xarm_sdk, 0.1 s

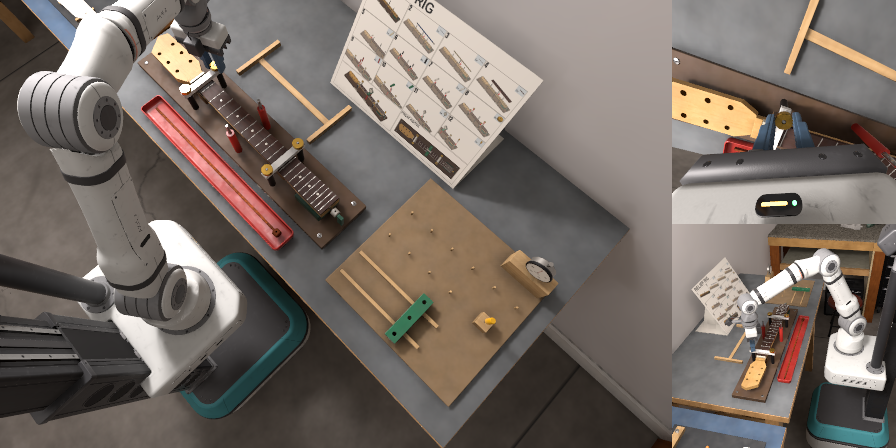R 493 322 90, 0 0 -100, 42 -91 0, 24. Camera 251 -362 891, 20 23 -95, 72 -70 -2
arm.set_servo_cartesian([493.1, 321.5, 90.4, 180.0, 0.2, 24.8])
arm.set_gripper_position(187)

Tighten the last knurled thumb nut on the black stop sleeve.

arm.set_servo_cartesian([494.0, 322.1, 90.3, 180.0, 0.2, -7.0])
arm.set_gripper_position(2)
